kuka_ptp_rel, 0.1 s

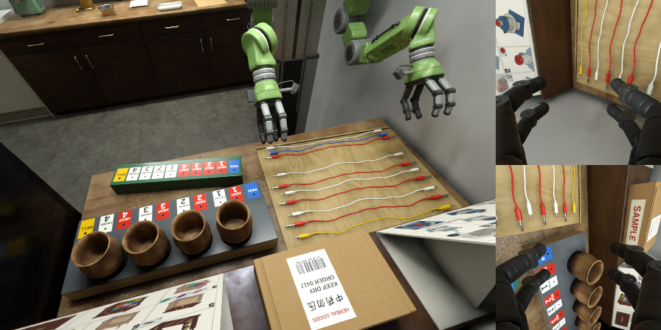R joints 15 -33 97 61 40 -98 18, 593 -280 1105, 68 -1 -73, 73 0 68, 75, tips 18 -46 147, 18 46 146, -18 45 146, -18 -46 147. L joints -3 -24 78 79 33 -110 38, 593 184 1104, 68 0 -74, -74 0 -68, 76, tips 18 46 147, 18 -46 147, -18 -46 147, -18 46 147. Torso joints 747. Base. Camera 1062 -423 1544, -66 10 -75, 19 98 -4

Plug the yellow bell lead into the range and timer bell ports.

R: PTP_REL {A1 -0.42, A2 0.29, A3 -0.09, A4 -0.24, A5 -0.40, A6 0.05, A7 0.26}
R: GRIP(75.3)
L: PTP_REL {A1 0.40, A2 0.27, A3 -0.17, A4 -0.29, A5 0.25, A6 0.19, A7 -0.30}
L: GRIP(75.7)
SET_base({forward -0.6, left -0.6, turn_left -0.02})
